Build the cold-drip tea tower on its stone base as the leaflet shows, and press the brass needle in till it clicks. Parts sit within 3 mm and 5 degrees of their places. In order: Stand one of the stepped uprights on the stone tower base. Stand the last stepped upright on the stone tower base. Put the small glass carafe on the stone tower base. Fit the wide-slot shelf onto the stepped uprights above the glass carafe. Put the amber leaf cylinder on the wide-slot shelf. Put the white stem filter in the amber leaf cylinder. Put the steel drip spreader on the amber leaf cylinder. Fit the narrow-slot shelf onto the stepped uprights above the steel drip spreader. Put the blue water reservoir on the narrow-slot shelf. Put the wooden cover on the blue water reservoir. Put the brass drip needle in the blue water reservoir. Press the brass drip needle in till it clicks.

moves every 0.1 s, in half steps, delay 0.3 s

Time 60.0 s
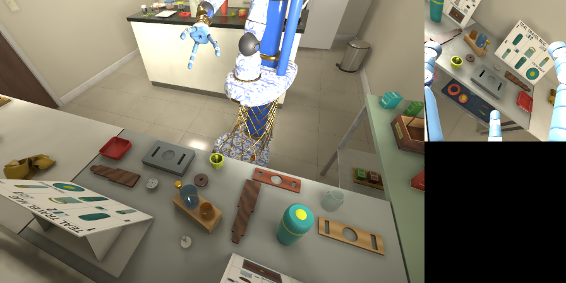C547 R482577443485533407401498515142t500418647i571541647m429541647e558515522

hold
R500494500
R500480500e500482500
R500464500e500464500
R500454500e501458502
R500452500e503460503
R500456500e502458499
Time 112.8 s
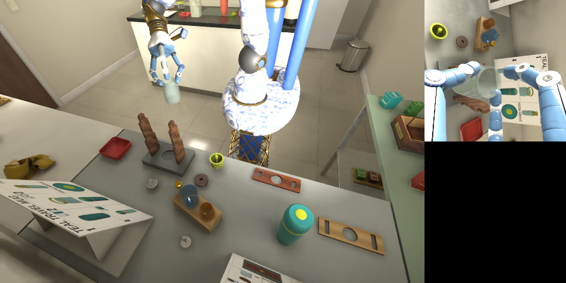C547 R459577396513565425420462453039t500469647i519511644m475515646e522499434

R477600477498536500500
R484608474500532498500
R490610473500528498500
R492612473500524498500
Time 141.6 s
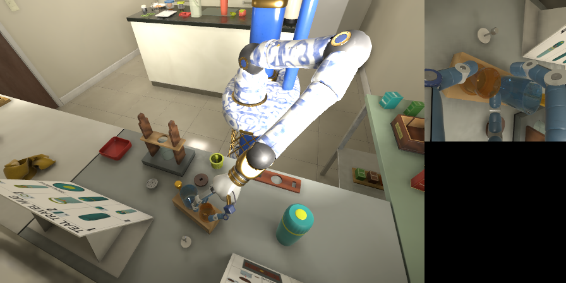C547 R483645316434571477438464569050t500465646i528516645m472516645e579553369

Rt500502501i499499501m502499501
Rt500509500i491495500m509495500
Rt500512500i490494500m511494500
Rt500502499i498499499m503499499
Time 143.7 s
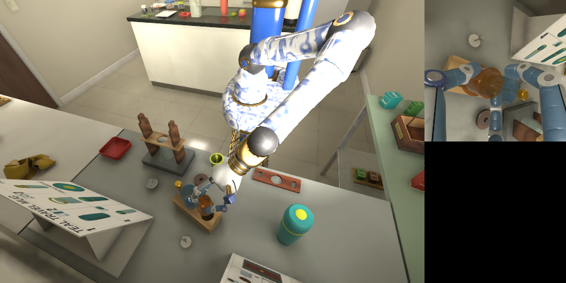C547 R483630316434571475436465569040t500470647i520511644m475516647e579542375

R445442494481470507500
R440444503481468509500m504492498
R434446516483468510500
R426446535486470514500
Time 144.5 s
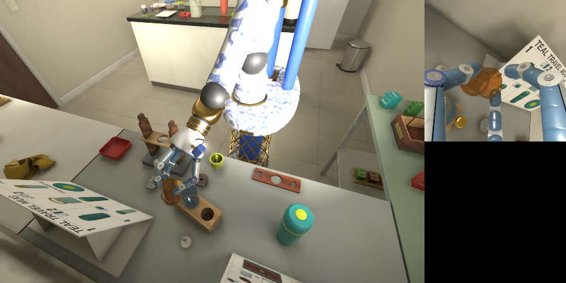C547 R461603317447555435415471545040t500469647i520511644m474515647e533508396

R440484587509490507500
R451490594511492505500
R462496600512492502500
R476502602514490498500
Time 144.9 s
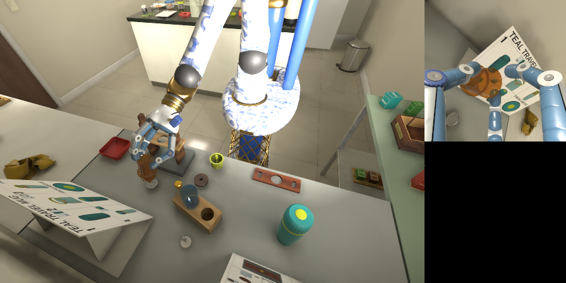C547 R446595332450549428414462533040t500469647i520511644m474515647e523504407

R489508605515488494500
R499518607515488492500
R507526604515488490500
R510536596517486490500
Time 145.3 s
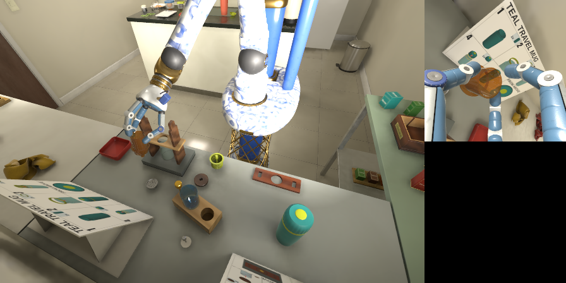C547 R438594353454554429413458524040t500469647i520511644m474515647e520502417

R510548585514486488500
R509560561511490490500
R505568536509492493500
R502562516505496495500
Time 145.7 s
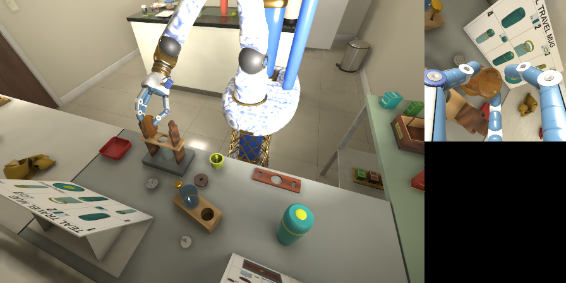C547 R439598373463562431409461514040t500469647i520511644m474515647e518501423

R501548504
R500526500
R500508500
hold
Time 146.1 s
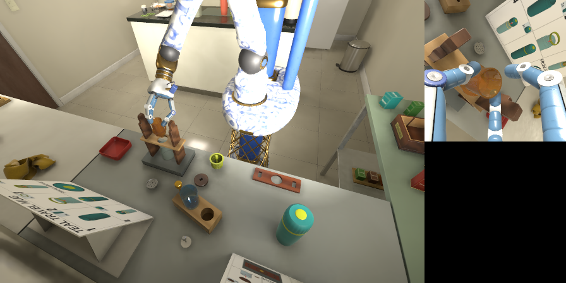C547 R441613385472569433406466504040t500469647i520511644m474515647e508505417

hold
hold
R500504498502500502500
R500508498503500504500
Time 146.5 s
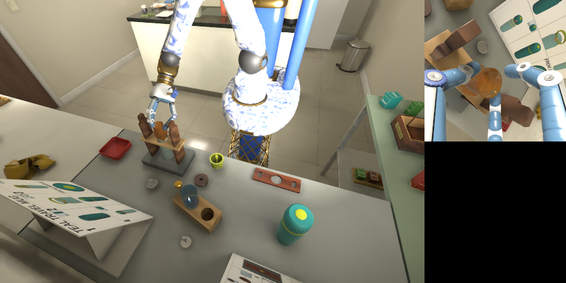C547 R442616385472569434406466504040t500469647i520511644m474515647e505507415

R500508500
R500508500
R500510500
R500510500
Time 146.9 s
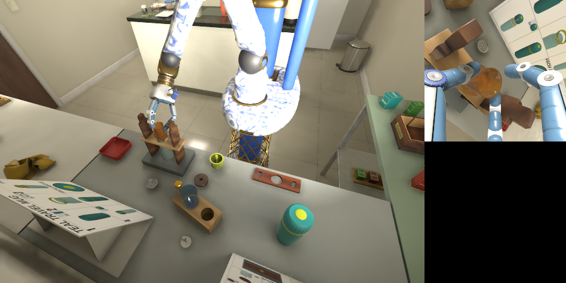C547 R442617385471570434406465504040t500469647i520511644m474515647e505507414

R500510500e490508487
R500510500
R500508500
R500508502
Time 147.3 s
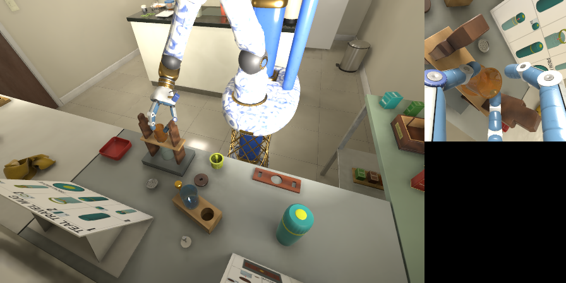C547 R442619385471570434406465504040t500469647i520511644m474515647e503508413

R500510502
R500510500
R500510498
R500510500
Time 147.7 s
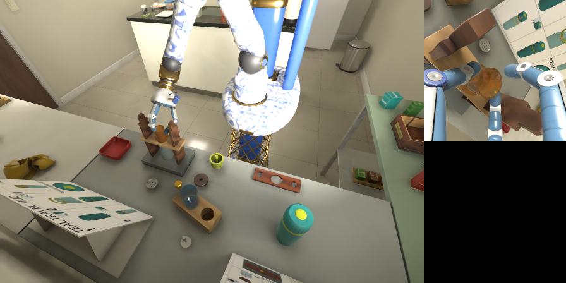C547 R442621385471570435406465504040t500469647i520511644m474515647e501509411

R500510500
R500508500
R500498500
hold
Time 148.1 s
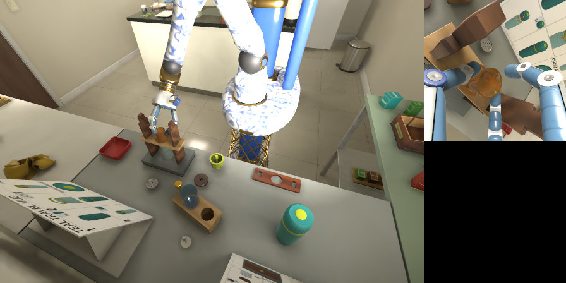C547 R441624385471570434406465504040t500469647i520511644m474515647e499511410

hold
hold
hold
hold
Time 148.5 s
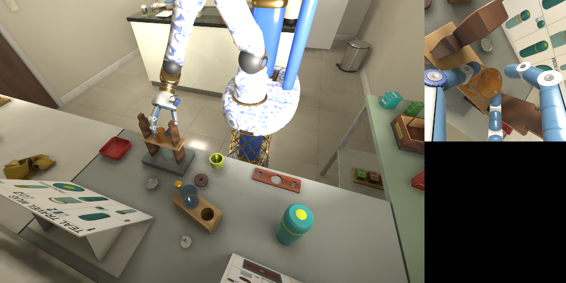C547 R441624385471570435406465504041t500469647i520511644m473516647e499511410

R500500500t500504499m503495499
Rt500501500m501498500
Rt500499500m499500500
Rt500499500i501501500m499500500
Rt500498500i502501500m498501500
Rt500497500i503502500m498501500
Rt500495500i507504501m495502500
Ri508505502m497501500
Rt500499500i507504502
Ri505503501
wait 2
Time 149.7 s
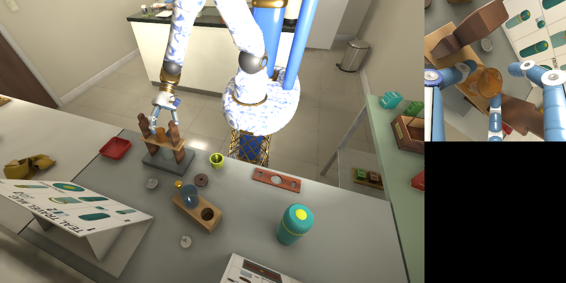C547 R441624385471570435406465504052t500464647i526515645m469518647e499511410

R503478510i501501500
R507456519
R512436527
R512424525500500502500
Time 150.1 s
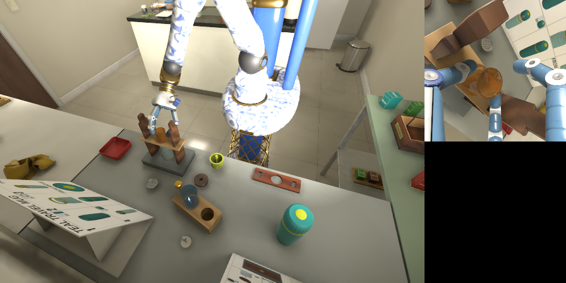C547 R442624385471570435406465504056t500464647i531517646m469518647e499511410

R510410511501500506500
R503400492504500512500
R493418452507498519500
R482444418508498527500
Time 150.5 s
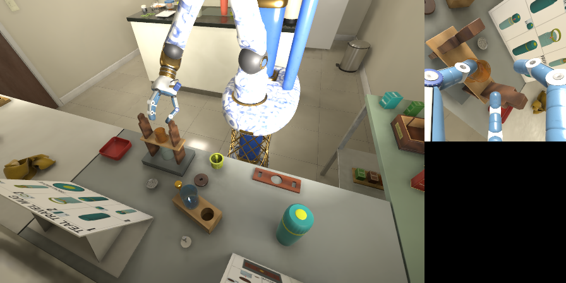C547 R444609390470569435407463504056t500464647i531518646m469518647e511504420

R477470396510500529500
R480486392512500529500
R488498387516500528500
R496504385520502525500
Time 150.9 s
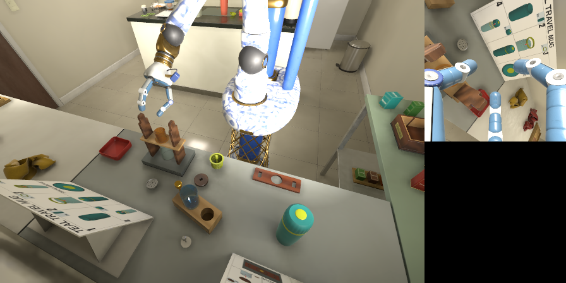C547 R441593378459567438414449501056t500464647i531518646m469518647e526499432

R508514388523504517500
R521526392523508507500
R528538397520512495500
R533546404516514486500e466526434
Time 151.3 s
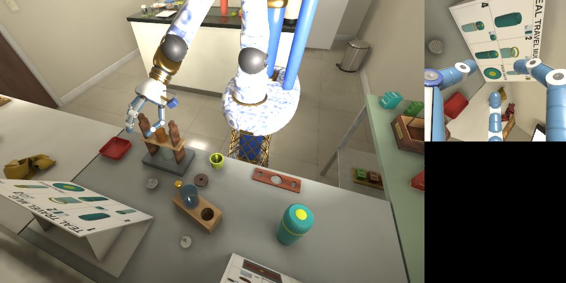C547 R438593354447567448425435493056t500464647i531518646m469518647e525500422

R534554414515514478500
R540564415516512473500
R541568419516512471500
R544570425518510469500
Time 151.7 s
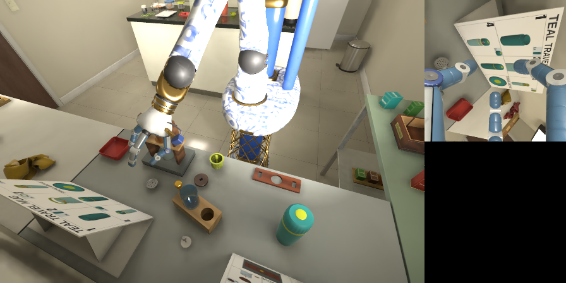C547 R444602333448577463420441490056t500464647i531518646m469518647e520504407

R546574429518508467500
R545576433519506467500
R542576437519504467500
R538576442518502467500
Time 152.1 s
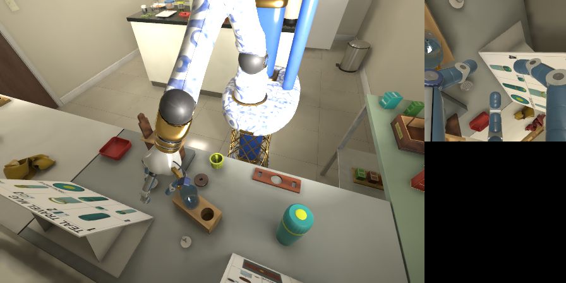C547 R454617317464591479408461491056t500464647i531518646m469518647e510515392

R532574453516502471500
R525568464515500476500
R515558478511500480500
R506548489506500487500
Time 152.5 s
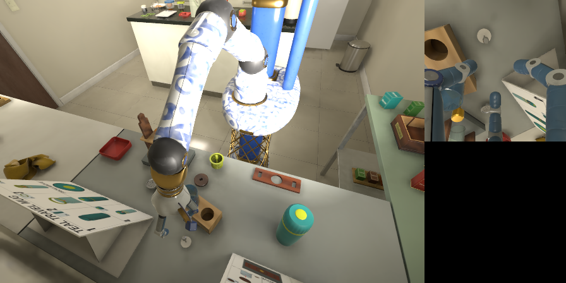C547 R463634303487599494401487490056t500464647i531518646m469518647e500534376

R502526498
R500508500
hold
hold
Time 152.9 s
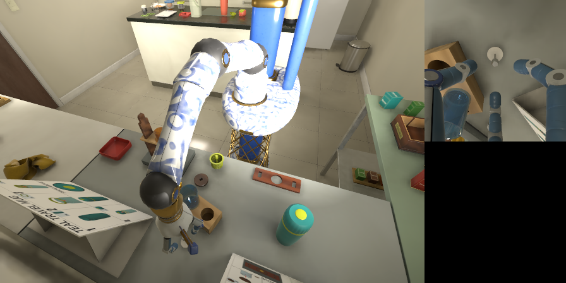C547 R467646299500600502400500490056t500464647i531518646m469518647e496551368

R500512500t500503499i498499500m503498499
R500526500t500509499i493496500m508495499
R500534498t500512500i490494500m511493500
R500536498t500511500i490494500m510494500
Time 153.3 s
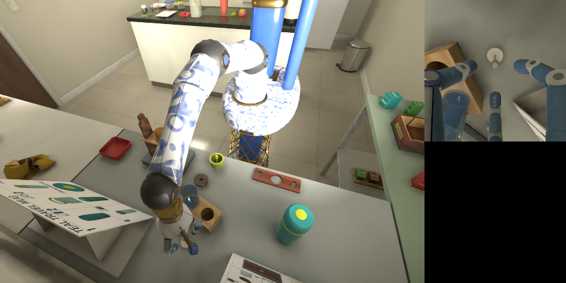C547 R467647299500600501400500490056t500464647i531518646m469518647e495552367

R500530500t500502500i496498499m504498499
R500522500t500514494i482490492m518490491
R500512500t500503500i497498500m502499500
Rt500508497i490494496m510494496
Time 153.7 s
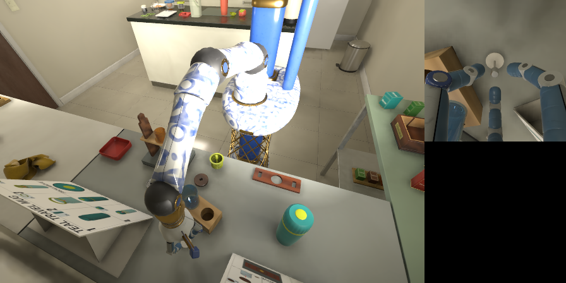C547 R467654299500600501400500490032t500477647i522513647m479512647e495556366

Rt500516492i481489488m519489488
Rt500500501i499500500m501500500
Rt500493504i508505505m490506505
Rt500492504i510506506m488507506
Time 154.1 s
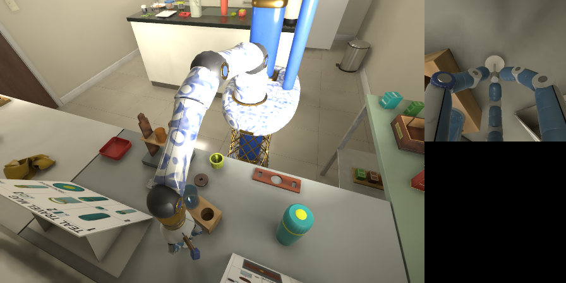C547 R467656299500600501400500490013t500484644i512507643m489506643e495558365

Rt500497502i506503504m494503504
Rt500504500i498498501m502499501
Rt500506500i495497500m505497500
Rt500506500i494497499m506497499
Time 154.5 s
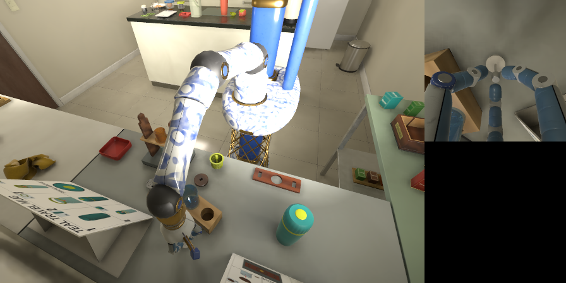C547 R467656299500600501400500490025t500479647i517510647m482510647e495558365

Rt500505500i494497499m506497499
Rt500505500i495497500m505497500
Rt500505500i495497500m504497500
Rt500502499i498499499m502498499
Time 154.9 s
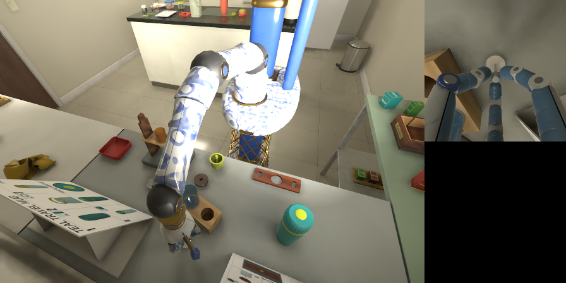C547 R467656299500600501400500490014t500486647i513508647m487508647e495558365

Rt500505497i494496496m506496496
Ri493496495m507496495
hold
Rt500505497
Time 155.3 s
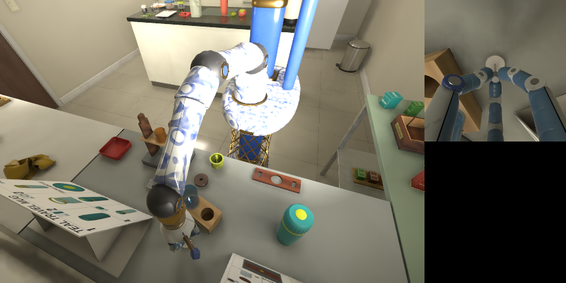C547 R467656299500600501400500490009t500488647i511506648m489506647e495558366

hold
hold
hold
R500480500
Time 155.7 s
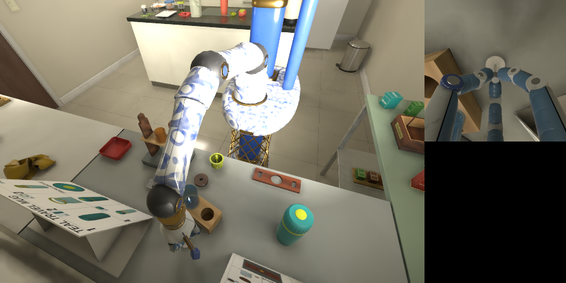C547 R467656299500600501400500490008t500488646i511506646m489506646e495558365

R500460502500502500500
R494444511500508500500
R485434520498516500500
R473426538496522501500
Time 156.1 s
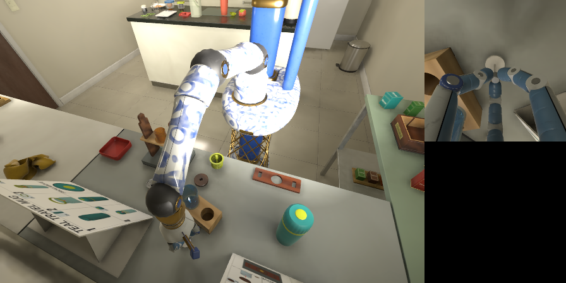C547 R466653299500600501400500490008t500488646i511506646m489506646e495557366

R463420554496526501500
R459422565498526500500e490428558
R460424570498526500500e493432562
R460430576498526500500
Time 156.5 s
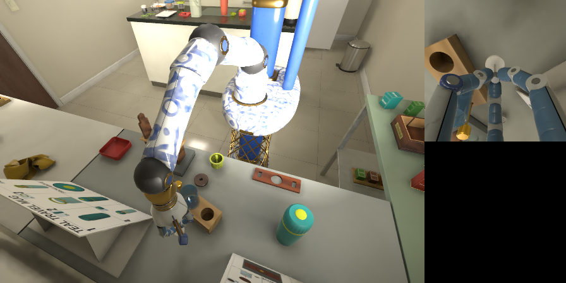C547 R463639305499600499400499503008t500488646i511506646m489506646e495545371

R465436580500526500500
R468442585500526498500
R470446589502524498500
R475450594502524500500
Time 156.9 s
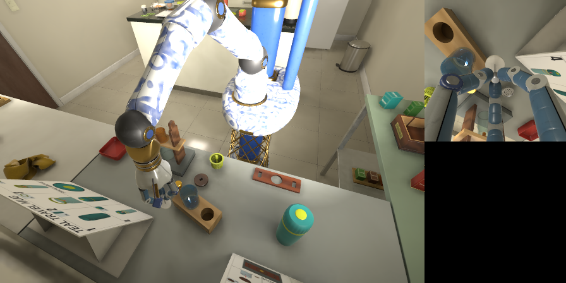C547 R454623321497600496403498523008t500488646i510506646m489506646e494529385

R479454596504524499500
R480456600504526497500
R482458600504526497500
R482464602506526499500
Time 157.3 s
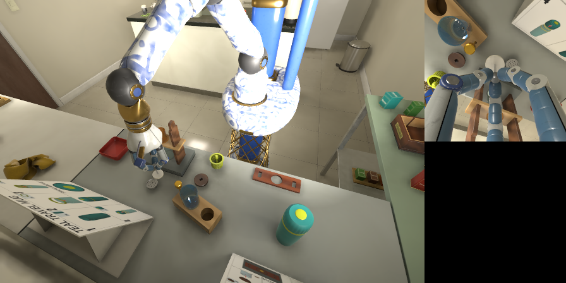C547 R449612341497600496409499541008t500488646i510506646m489506646e497517398

R484470601506530497500
R485480605504532497500
R485492603502534498500
R488508589502532498500
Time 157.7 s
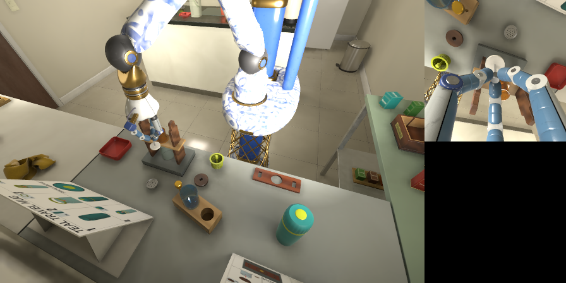C547 R446603363497600499419498558008t500488646i510506646m489506646e503509410

R491522566502526498500
R496534539502518498500
R498536516502510500500
R499524504502504500500
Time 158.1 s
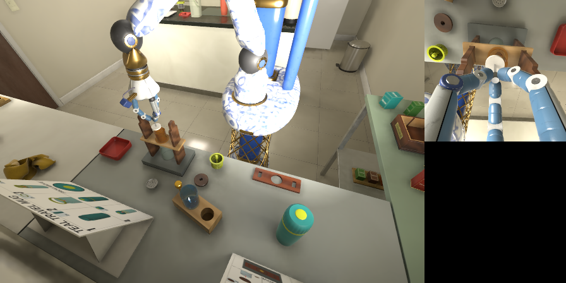C547 R444602381499600500433499574008t500488646i510506646m489506646e508505418

R500508500500502500500
hold
Rm507498497
hold
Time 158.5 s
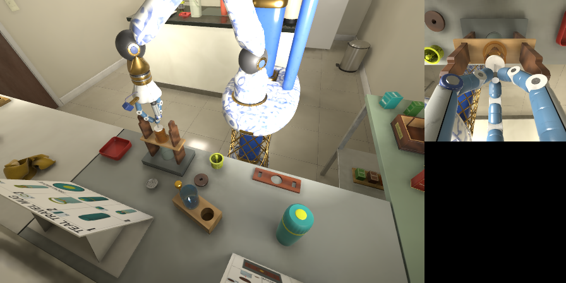C547 R443609386500600501440499580008t500488646i510506646m489506646e506506418

R500504500
R500508500502500500500
R500510500
R500512500
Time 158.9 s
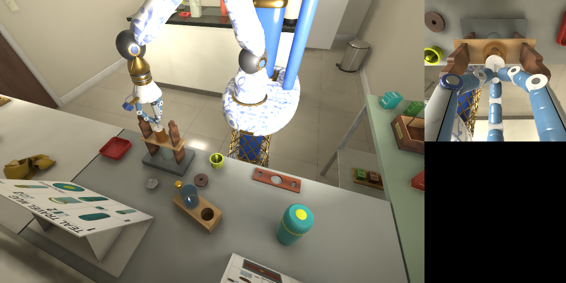C547 R443609386500600500441499581008t500488646i511506646m490507646e506506418

R502512500
R500510500
R500510500500500502500
R500510500
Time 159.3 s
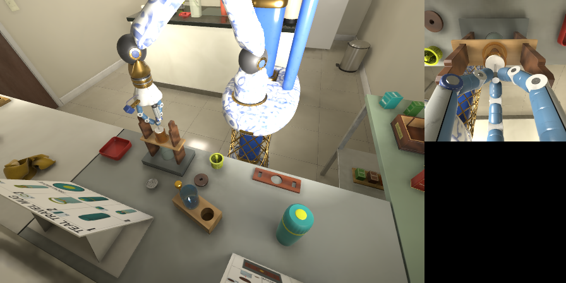C547 R443612386500600501441499581008t500488646i511506646m490507646e505506417

R500510500
R500510500
R500510500e490502503
R500510500
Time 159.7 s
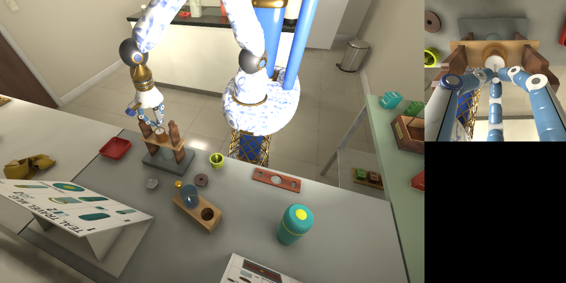C547 R443614386499600502441498581008t500488646i511506646m490507646e504507416

R500512502
R502512500
R500510500
R500510500
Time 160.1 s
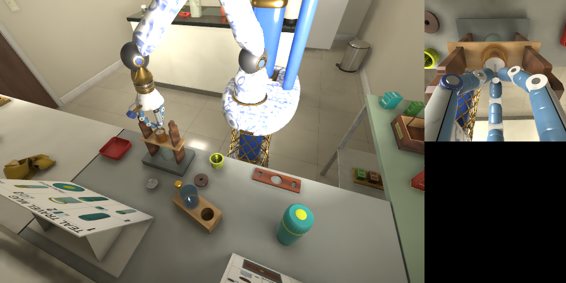C547 R443617386499600502441498581008t500488646i511506646m490507646e502507417

R500510500t500504499i492496496m506496497
R500510500
R500510500
R500510500
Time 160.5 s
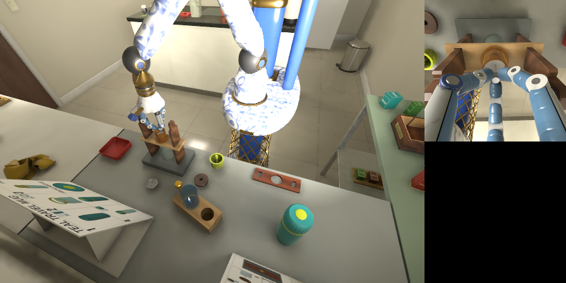C547 R443619386499600502441498581008t500488646i511506646m490507646e501508416

R500512500
R500510500
R500506500
R500498500
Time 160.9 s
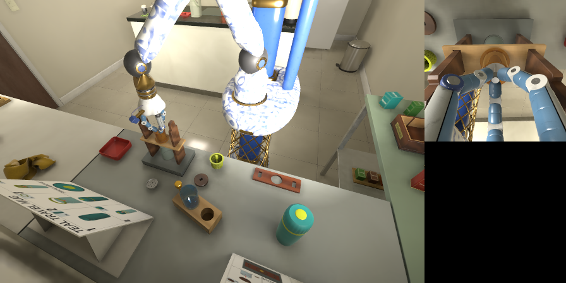C547 R443621386499600502441498581008t500488647i510506646m489506646e500509415

hold
hold
hold
hold
